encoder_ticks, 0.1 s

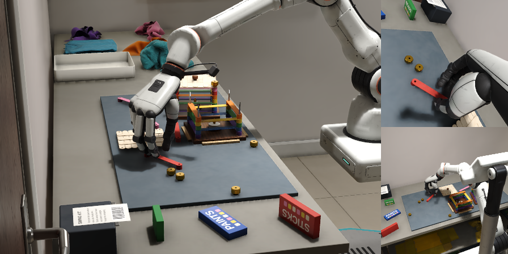R joints -5 30 84 18 43 -62, 752 147 52, -1 -1 -100, 81 59 -2, 28, tips 21 42 177, 34 91 178, 9 91 178, -14 57 94, -30 55 85. Torso joints 374. Base. Camera 981 1706 711, -18 -92 -36, -98 20 0
1990,2391,3006,2258,2543,1347,28,21,42,177,34,91,178,9,91,178,-14,57,94,-30,55,85,374,0,0,2048

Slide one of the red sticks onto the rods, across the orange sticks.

1990,2398,3010,2267,2533,1342,27,22,42,177,34,91,178,9,91,178,-14,57,94,-30,56,84,374,0,0,2048
